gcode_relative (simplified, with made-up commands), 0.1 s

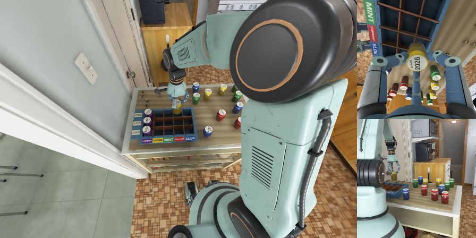R 452 184 187, 0 -1 -100, 96 -27 0, 41, tips 0 -27 146, 26 16 146, -24 14 146. Base. Head -4 58. Camera 41 205 684, 53 -4 -85, -7 -100 0

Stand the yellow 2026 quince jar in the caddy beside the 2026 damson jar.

G91 G1 X4.6 Y23.8 Z0.4 A0.0 B0.0 C0.0 S26.1
